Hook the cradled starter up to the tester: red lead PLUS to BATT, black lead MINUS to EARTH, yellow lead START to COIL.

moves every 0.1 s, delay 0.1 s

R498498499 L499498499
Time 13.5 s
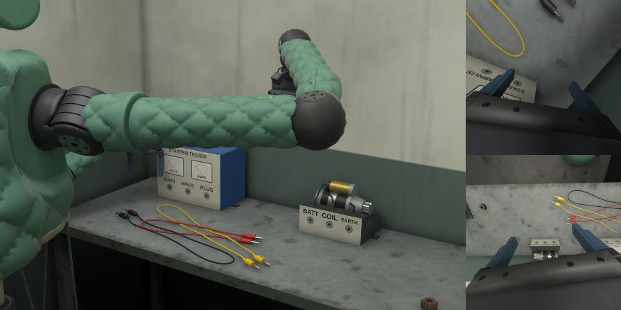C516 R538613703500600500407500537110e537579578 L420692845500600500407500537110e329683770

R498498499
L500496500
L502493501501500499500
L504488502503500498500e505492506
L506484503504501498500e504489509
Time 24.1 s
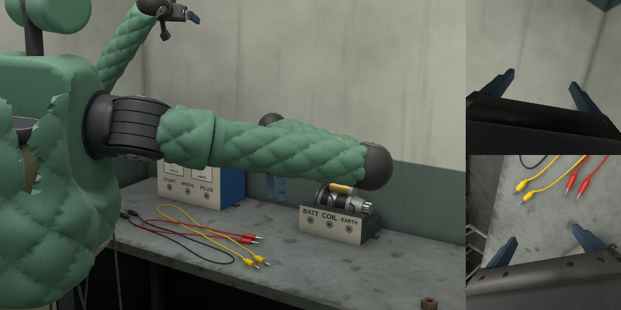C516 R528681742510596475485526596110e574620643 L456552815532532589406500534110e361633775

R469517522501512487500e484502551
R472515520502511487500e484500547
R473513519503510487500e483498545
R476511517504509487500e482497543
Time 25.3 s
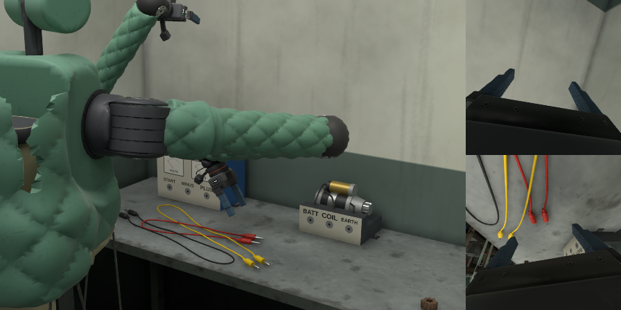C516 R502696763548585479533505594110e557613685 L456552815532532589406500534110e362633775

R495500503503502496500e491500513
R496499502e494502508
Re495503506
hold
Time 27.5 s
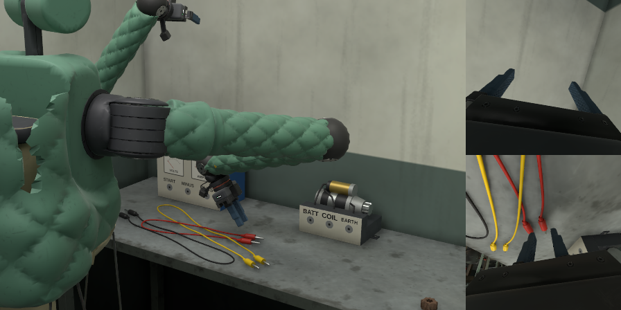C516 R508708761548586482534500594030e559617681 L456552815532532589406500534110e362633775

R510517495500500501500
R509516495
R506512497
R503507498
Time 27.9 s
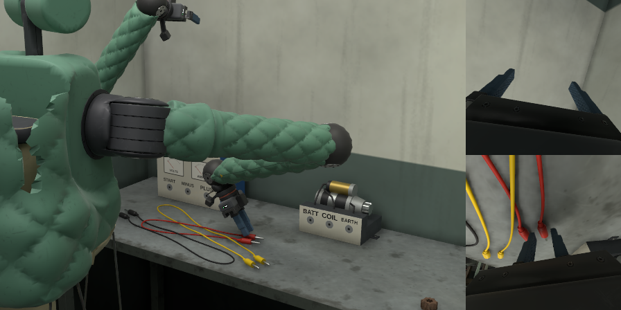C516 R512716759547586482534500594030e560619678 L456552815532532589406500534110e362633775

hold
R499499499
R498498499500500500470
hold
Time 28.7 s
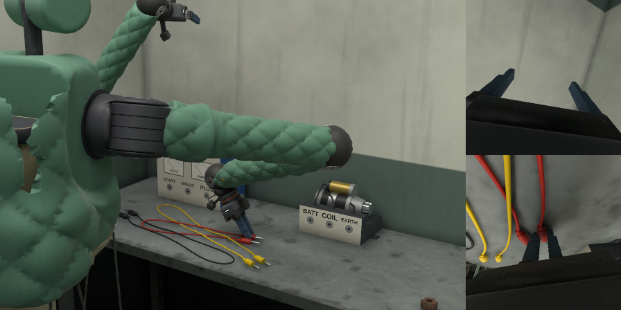C516 R513717759547586482534500594016e560620678 L456552815532532589406500534110e362633775

R498492500
R496485501501499500500
R492478503501498500500
R488474507500495500500
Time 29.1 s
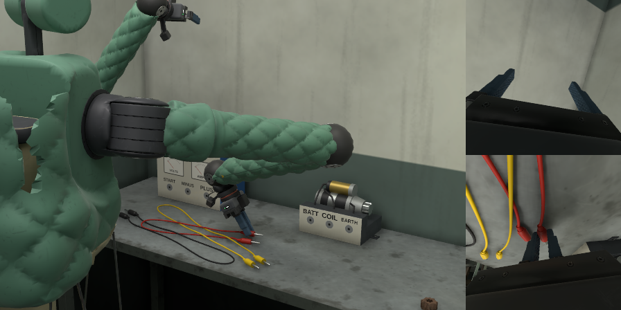C516 R511713760547587484533500595016e560618678 L456552815532532589406500534110e362633775

R481475516499489500500e490489520
R474481523499483500500e485490527
R468487531500478499500
R464493535501474500500
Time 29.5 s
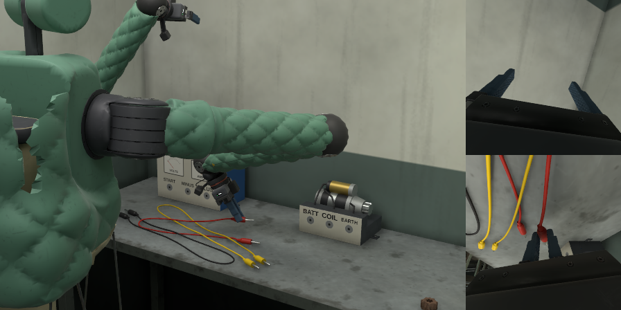C516 R501705770550586495510501600016e555613687 L456552815532532589406500534110e362633775

R461495539501471500500
R461497539500470500500
R459498541500468500500
R460498540501469500500
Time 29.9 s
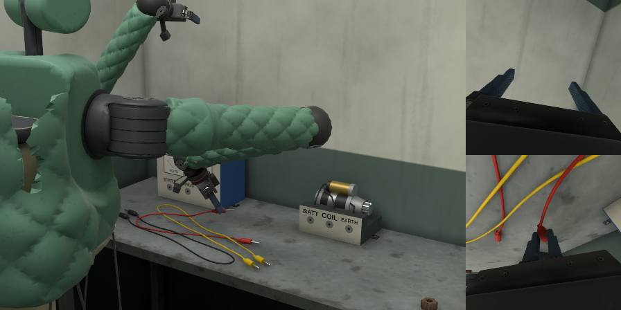C516 R485704787547586517466501594016e546610699 L456552815533532589406500534110e362633775

R457498540501469500500
R457499539500469500500
R464501537500473501500
R473503534500478501500
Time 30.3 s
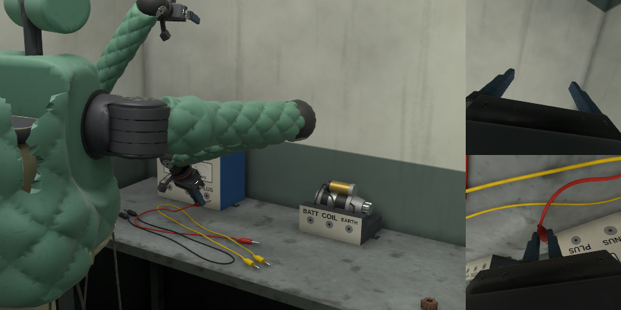C516 R468704804535587535428501570016e537608709 L456552815533532589406500534110e362632775

R485505528501484500500
R494505522501490500500
R499504515500495501500
R501502509500498501500
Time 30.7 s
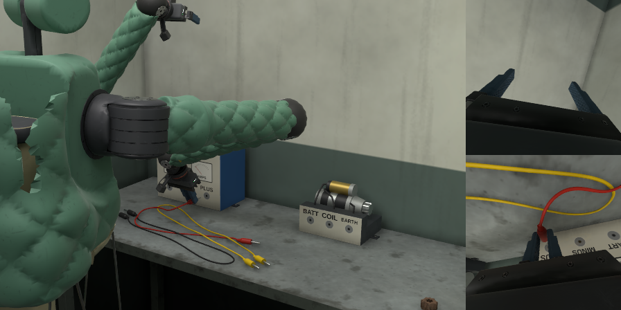C516 R464707815528587541417500556016e533609712 L456552815532532589406500534110e362632775

R502501506
R502500504
R501499502
R500499501
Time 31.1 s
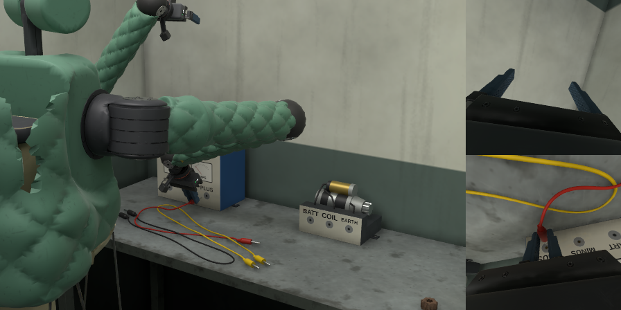C516 R465708817528587541417500556016e533610713 L456552815532532589406500534110e362632775

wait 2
R499498499
hold
R500498500
R504498503
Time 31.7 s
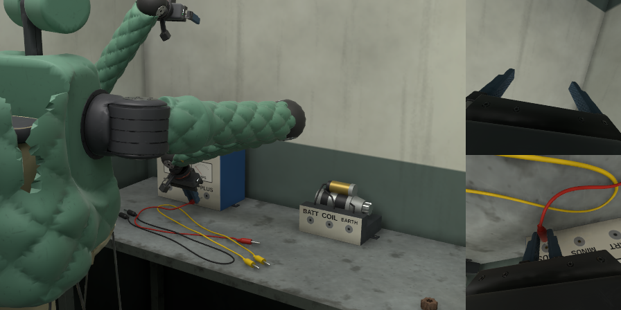C516 R465708817528587541417500556016e533610713 L456552815532532589406500534110e362632775

R507498506
R506498506
R504498504
R504497505
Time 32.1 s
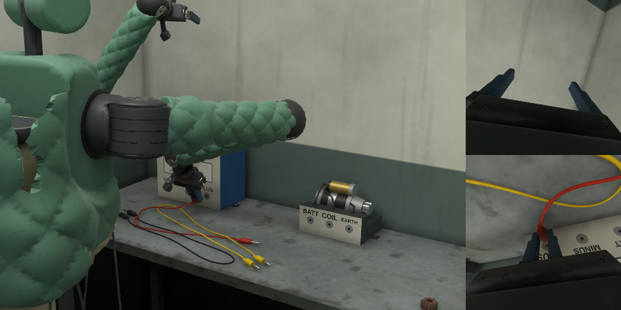C516 R468708820528587541417500556016e533610712 L456552815532532589406500534110e362632775

R504497506
R504498507
R505499509
R506498510
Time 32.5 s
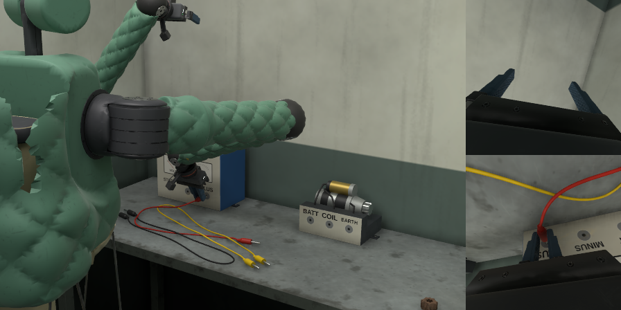C516 R470708823528587541417500556016e532610713 L456552815532532589406500534110e362632775

R507498511501500499500
R506498510
R507498511
R508498512
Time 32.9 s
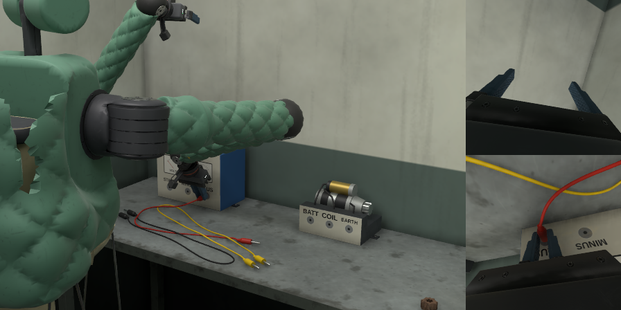C516 R472708826528587540417500556016e531610714 L456552815533531589406500534110e362633775

R506498510
hold
R504498506
hold
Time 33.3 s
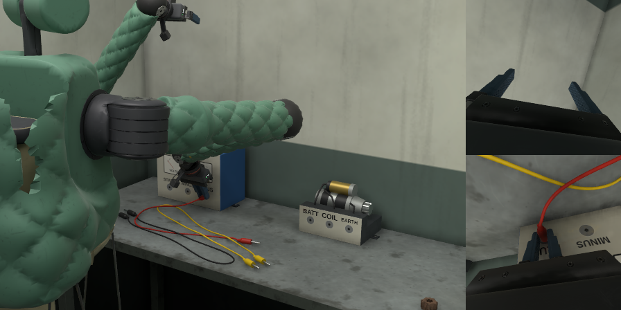C516 R473708827528587540417500556016e531610714 L456552815533532589406500534110e362633775

hold
R501498502
R499498498e497501502
R498498498
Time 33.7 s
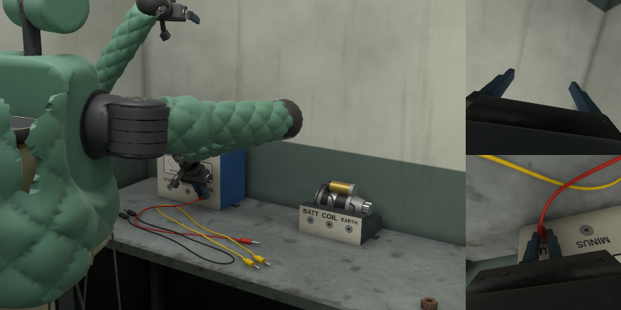C516 R473708827528587541417500556016e531609714 L456552816532532589406500534110e362633775

hold
R498498498
hold
R498498498500500500514
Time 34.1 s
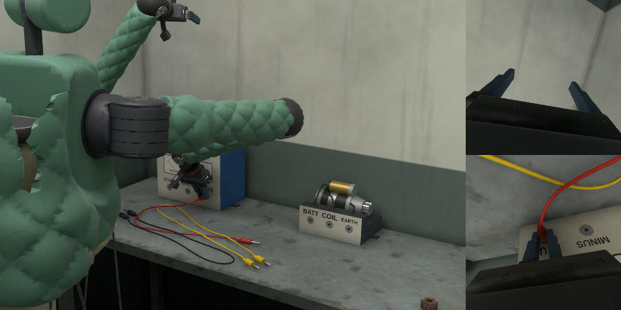C516 R473708827528586542417500556016e531609714 L456552815532532589406500534110e362632775

hold
hold
hold
R499498499
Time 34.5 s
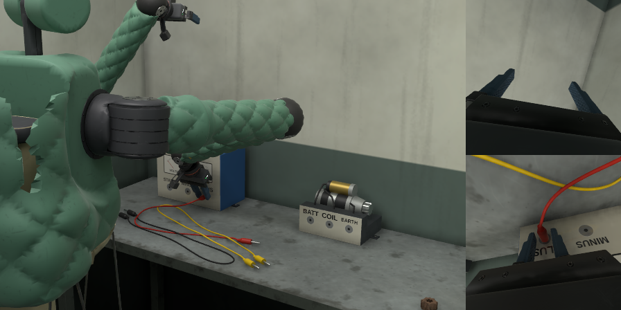C516 R473708827528586542417500556030e531609714 L456552815532532589406500534110e362632775

R498494497
R496488494
R495482488500502500500
R496480482500505500500
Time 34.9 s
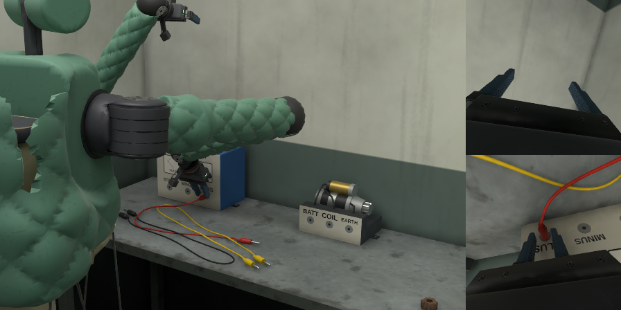C516 R472704824529586542418500557030e533606713 L456552815533532589406500534110e362632775

R501482473500510500500
R508486465500515500500
R514491459499520500500
R518495454499524500500
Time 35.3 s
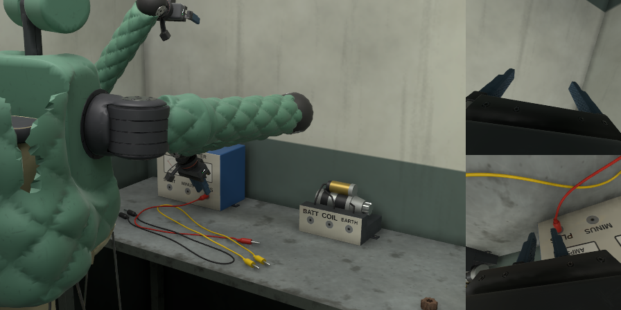C516 R475698810536586535432499573030e539604708 L456552815533532589406500534110e362632775

R521499450500527499500
R522501448500529499500
R522502448499529500500
R523503446499530500500
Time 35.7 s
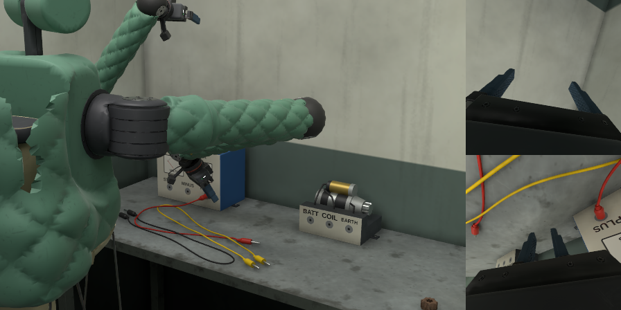C516 R485698788547586517467499594030e547607699 L456552815533532589406500534110e362632775

R522502447499530500500
R522502448499529500500e515509479
R521505449500528499500e515509478
R519505455500525499500e514512477
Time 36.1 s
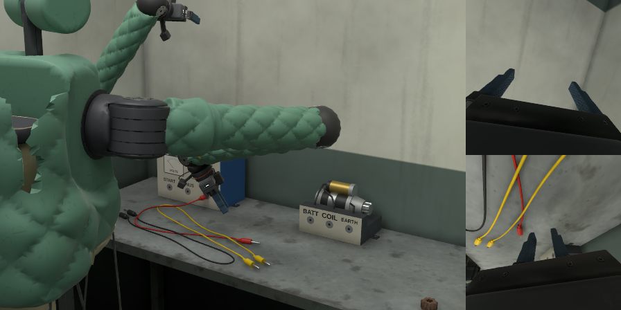C516 R495700766550586496510499600030e555610688 L456552815533532589406500534110e362633775

R516506463499520500500
R513506473499514500500
R507505483499509500500
R504502490500505500500
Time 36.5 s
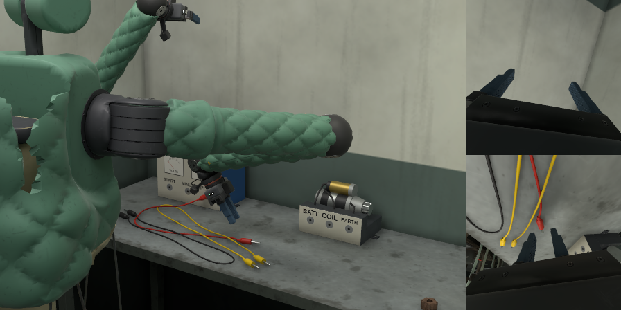C516 R501703754548587484532500595030e560613679 L456552815532532589406500534110e362633775

R501501495500502500500
R500500497
hold
hold
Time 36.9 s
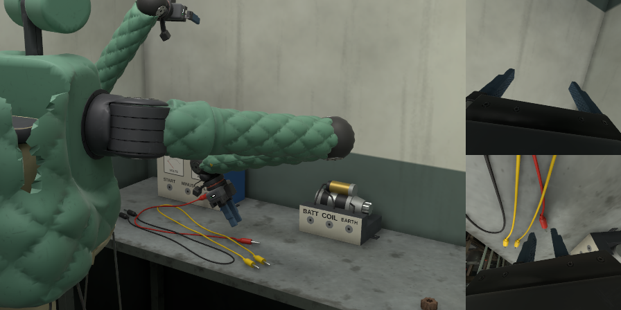C516 R502703753547587483534500594030e561614678 L456552815533532589406500534110e362633775

hold
R502503499500500500495
R505509498
R508516496
R511521495
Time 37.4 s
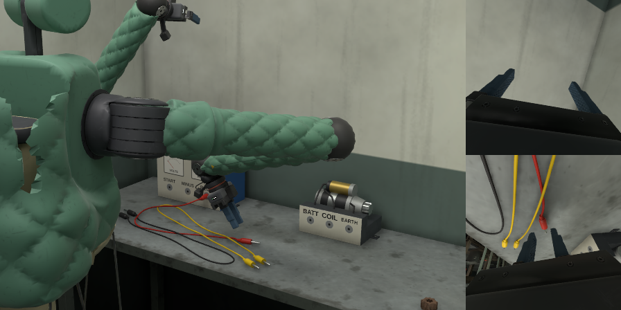C516 R504707752547587483534500594025e561615677 L456552815533532589406500534110e362633775

R511521495
R510519495
R506513497
R503507498
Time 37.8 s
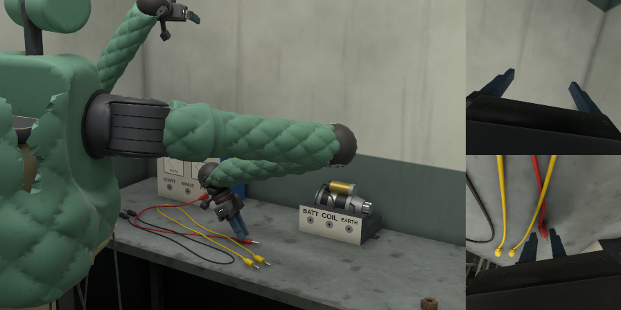C516 R509716750547587483534500594025e562619674 L456552815532532589406500534110e362633775

hold
R500500499
R499499499500501500475
hold
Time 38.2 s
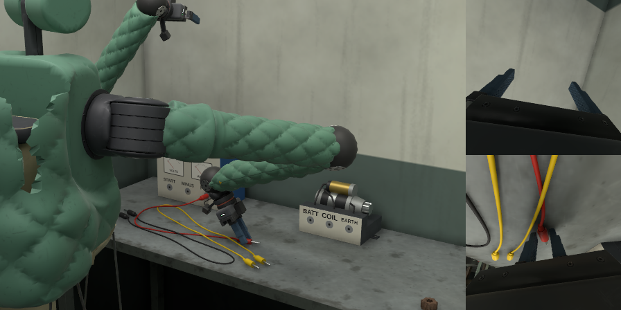C516 R510718750547587483534500594025e562619674 L456552815532532589406500534110e362633775

hold
R499498500
hold
hold
hold
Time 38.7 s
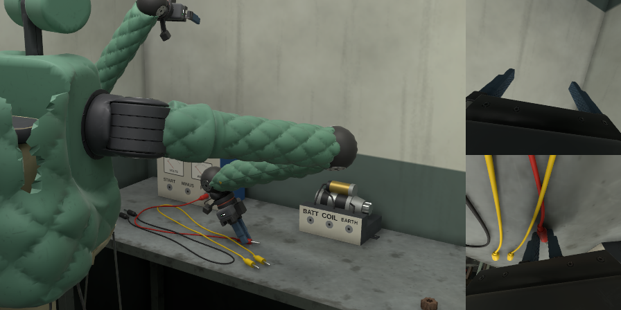C516 R510718750547587482534500594016e562619674 L456552815533532589406500534110e362633775

R497492499
R496484500
R497477501500498499500
R500474501500495499500
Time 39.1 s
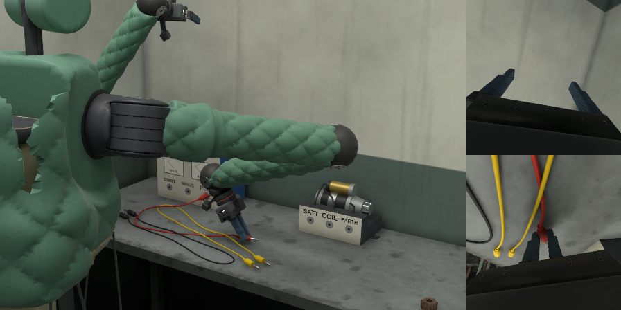C516 R509712750547586483533500594016e563617674 L456552815532532589406500534110e362633775

R507476501500489500500
R515480501500483500500
R522486501500477500500e511484483
R527492500500473500500e513484477
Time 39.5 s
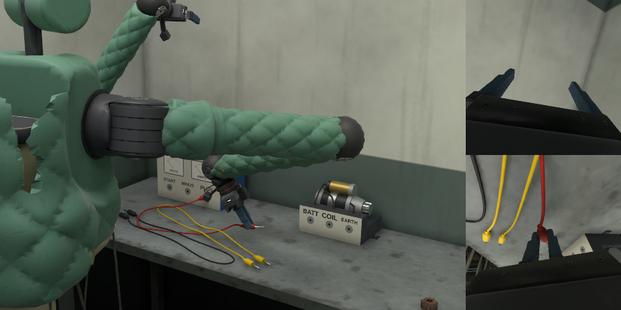C516 R515705751550586495509500600016e567610667 L456552815533532589406500534110e362633775

R530495501500471500500e514485472
R530497501500470500500
R531498501500469500500
R530498500500470500500
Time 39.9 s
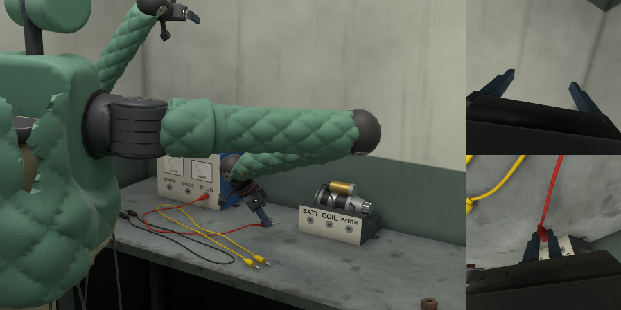C516 R529704752547587517465500594016e574603652 L456552815532532589406500534110e362633775

R530498499500469500500
R529499499501470500500
R527501502501473500500e506492473
R525502506500478500500e504494482
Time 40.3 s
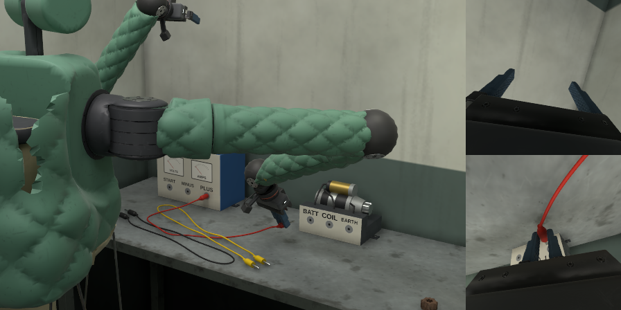C516 R542704752535586536429500570016e578599634 L456552815532532589406500534110e361633775

R520504508500484500500e501499494
R515506510500490500500
R510504509500495499500
R506502506500498499500
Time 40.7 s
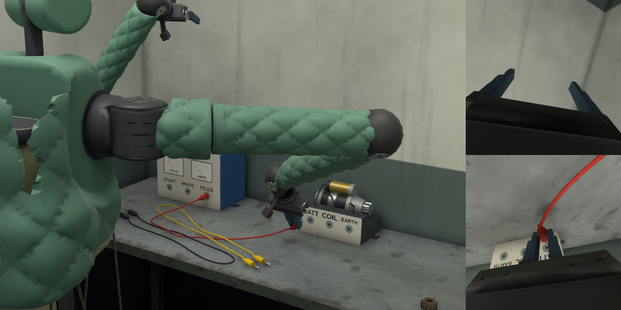C516 R549707757529587541418500557017e579599632 L456552815532532589406500534110e361633775

R504500504500499500500
R502499503
R500498502
R500498502
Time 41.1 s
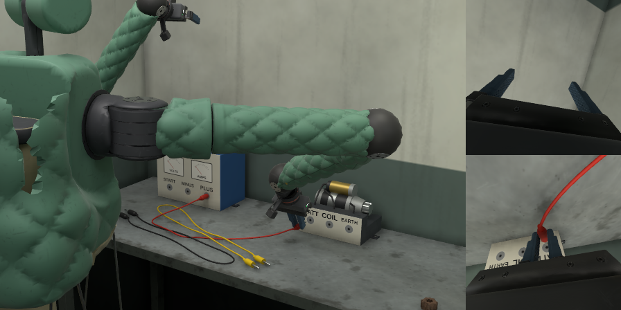C516 R551708758528587541417500556017e579599633 L456552815533532589406500534110e361633775

hold
hold
hold
hold
R503499503
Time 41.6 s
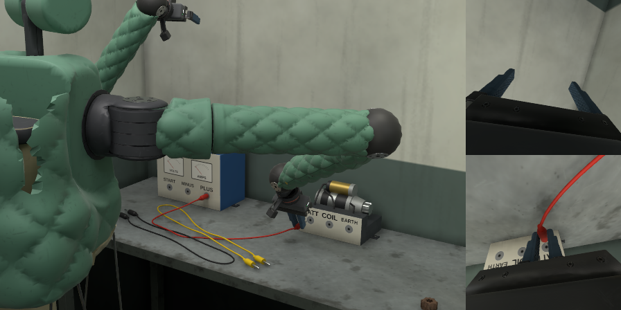C516 R551708759528587541417500556017e579599633 L456552815532532589406500534110e361633775

R507499507
R506498507
R504498505
R504498505
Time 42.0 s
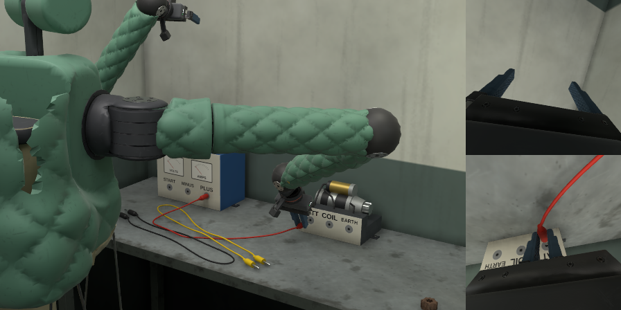C516 R554708762528587541417500556017e578599635 L456552815532532589406500534110e361633775

R504498506
R504498507
R505498509
R506498510
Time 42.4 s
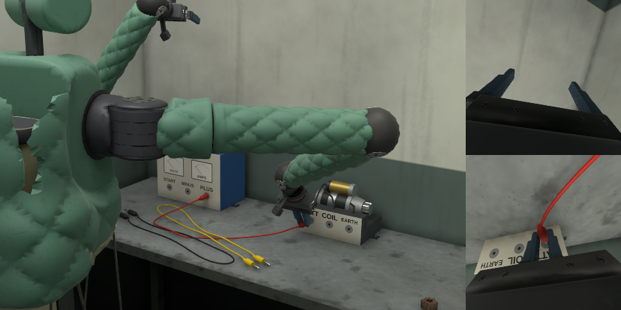C516 R556708765528587541417500556017e578599637 L456552815532532589406500534110e361633775

R506497511
R506498510e496500518
R507498512
R506498510
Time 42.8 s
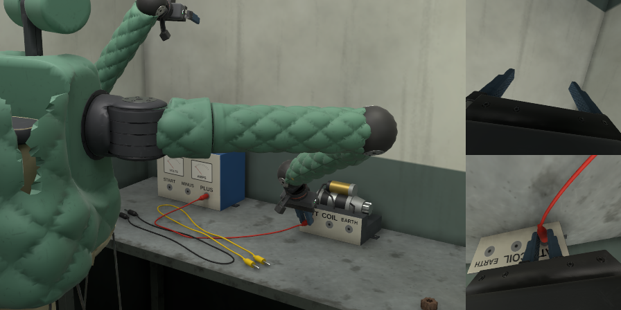C516 R559708768528587540417500556017e577598640 L456552815533531589406500534110e362633775

R504498507
R503498506
hold
hold
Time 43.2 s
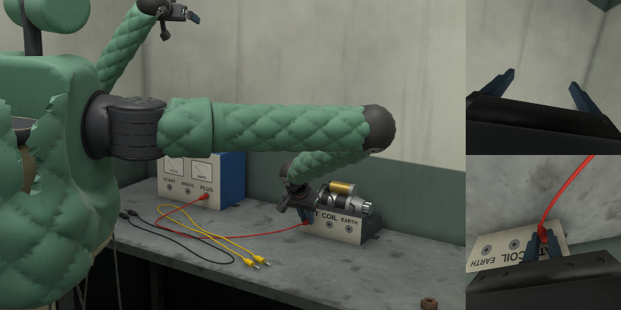C516 R559708769528587540417500556017e577598641 L456552815533531589406500534110e362633775

hold
R500498502
R497498498
R497498497
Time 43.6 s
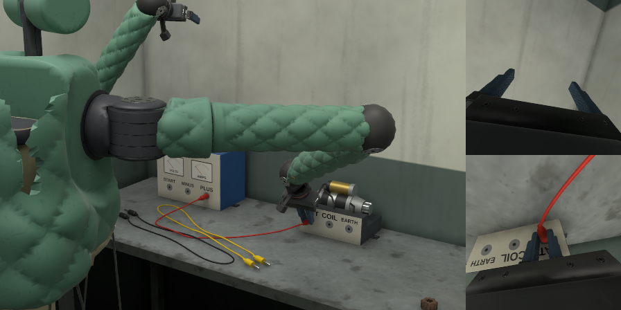C516 R559708769528587540417500556016e577598640 L456552815532532589406500534110e361633775

hold
hold
hold
R498497499
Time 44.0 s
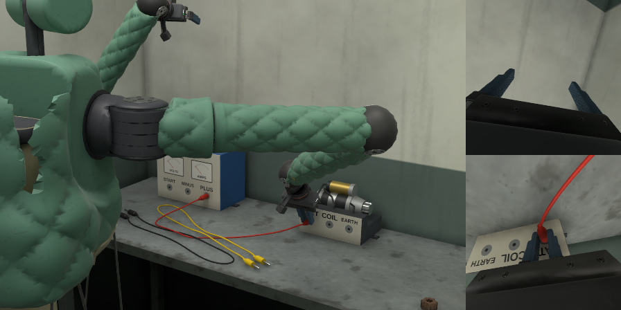C516 R559708769528587541417500556016e578598639 L456552815532532589406500534110e361633775

hold
R498497498
hold
R498497498500500500513
hold
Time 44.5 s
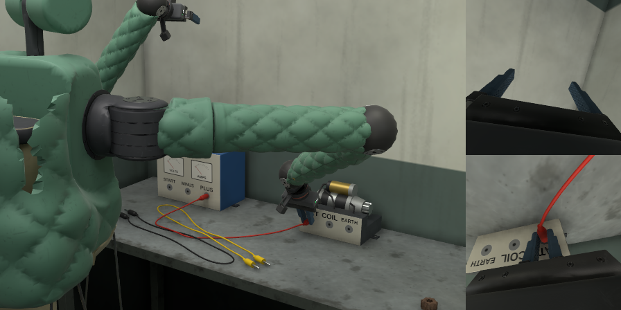C516 R559708769528587541417500556016e578598639 L456552815532532589406500534110e361633775

hold
hold
hold
R497495497
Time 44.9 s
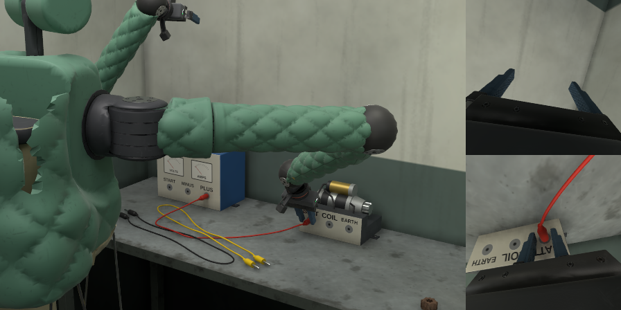C516 R559707768528587541417500556029e578598639 L456552815533532589406500534110e361633775

R494490493
R490484492500499500500
R484479492500497500500
R474479496500495500500
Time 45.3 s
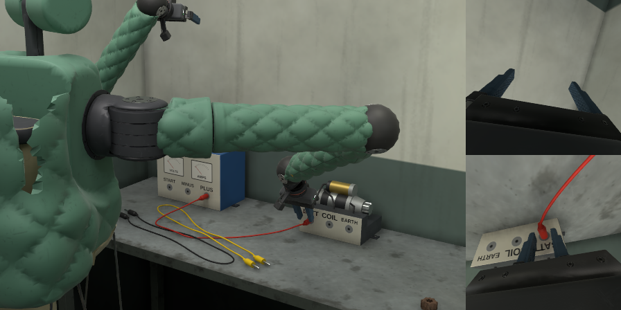C516 R555702765527587542416500554029e578596635 L456552815533532589406500534110e361633775

R465484502500492500500
R455489508500489500500e495497524
R449493512499487500500
R444496516499485500500
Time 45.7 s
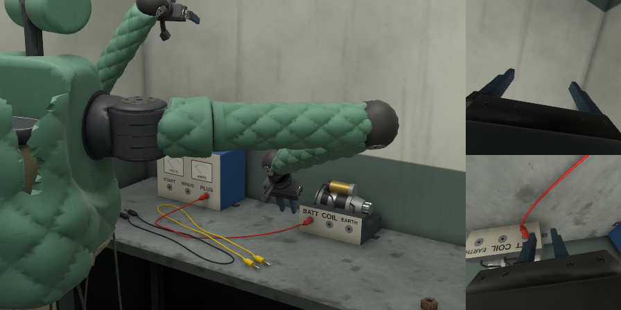C516 R537697768520587545409500541029e577595641 L456552815532532589406500534110e361633775

R443499517499485500500
R442500516500484500500e488502540
R441499516500484500500e486501542
R441499517500484500500e485501542
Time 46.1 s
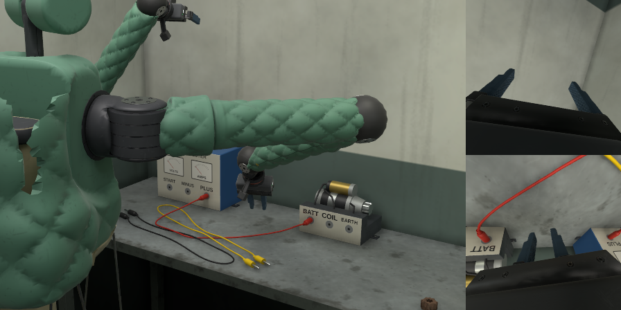C516 R513698776510587548402501519029e573595656 L456552815532532589406500534110e362633775

R441500517499484501500e483501543
R442500517499484500500e480501545
R442500517500484500500e479503543
R442500516500484500500e478502542
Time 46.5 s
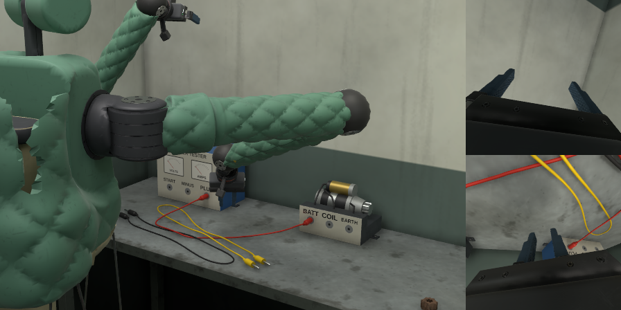C516 R488698784498588548400501495029e566595673 L456552815532532589406500534110e362633775

R442499516500484500500e474499545
R441500515499484500500
R443498516499485500500
R443500516500485500500
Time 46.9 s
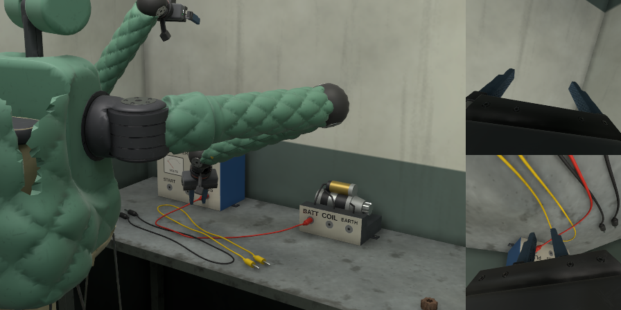C516 R463699791487588545404500471029e555594691 L456552815532532589406500534110e362633775

R441501515500484500500
R443500515500484500500e465499540
R443499515499485500500e462497540
R444500515499485500500e461501538
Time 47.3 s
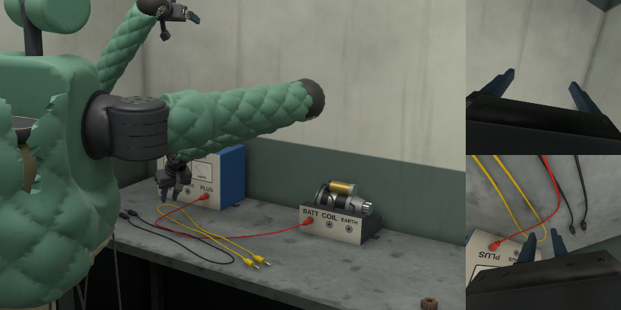C516 R438699798477589540414500449029e540593708 L456552815532532589406500534110e362632775

R448503514500486500500e461506534
R457504512500489500500
R466504510500491500500
R478506505500494500500
